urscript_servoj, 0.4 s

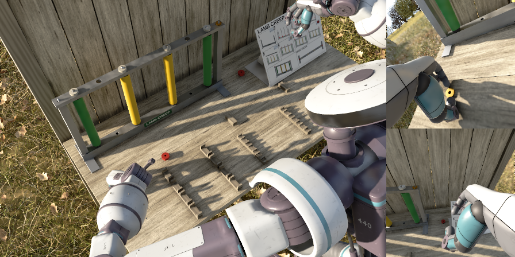R joints 62 72 -8 128 68 -83 74, 639 -359 432, 20 42 -88, 91 -42 0, 20, tips 24 30 133, 25 87 136, 9 54 93. L joints 83 73 -85 111 28 -61 90, 651 457 0, 0 0 -100, -86 -50 0, 17, tips 24 -32 134, 26 -84 135, 9 -54 93. Torso joints 423. Base. Camera -106 581 1326, 51 -32 -80, -57 -82 -4
servoj([1.0745, 1.2579, -0.1390, 2.2260, 1.1801, -1.4441, 1.2939]) # right
rq_move(212) # right
set_thumb([0.024, 0.030, 0.133]) # right
set_index([0.025, 0.087, 0.136]) # right
set_middle([0.009, 0.054, 0.093]) # right
servoj([1.4433, 1.2747, -1.4787, 1.9351, 0.4917, -1.0669, 1.5748]) # left
rq_move(219) # left
set_thumb([0.024, -0.032, 0.134]) # left
set_index([0.026, -0.084, 0.135]) # left
set_middle([0.009, -0.054, 0.093]) # left
set_torso([0.423])
set_base([0.000, 0.000, 0.0000])

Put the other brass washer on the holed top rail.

servoj([1.0753, 1.2572, -0.1400, 2.2256, 1.1794, -1.4443, 1.2937]) # right
rq_move(211) # right
set_thumb([0.024, 0.029, 0.134]) # right
set_index([0.025, 0.087, 0.135]) # right
servoj([1.4433, 1.2739, -1.4788, 1.9338, 0.4928, -1.0666, 1.5737]) # left
rq_move(233) # left
set_thumb([0.024, -0.036, 0.134]) # left
set_index([0.027, -0.076, 0.135]) # left
set_base([0.000, 0.000, 0.0003])
